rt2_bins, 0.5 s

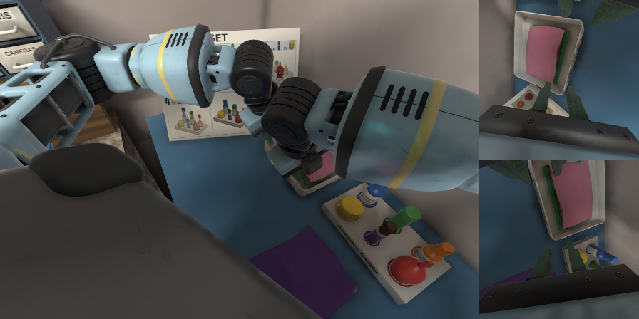R 490 85 101, 34 -17 -92, 82 -43 38, 31. L 547 190 103, 34 -18 -92, -82 42 -38, 31. Base. Head 36 52. Camera 188 44 483, 50 36 -79, 59 -81 0

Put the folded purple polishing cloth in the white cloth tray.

0 108 119 128 132 137 128 183 109 118 127 133 136 128 183 128 128 128 128 128
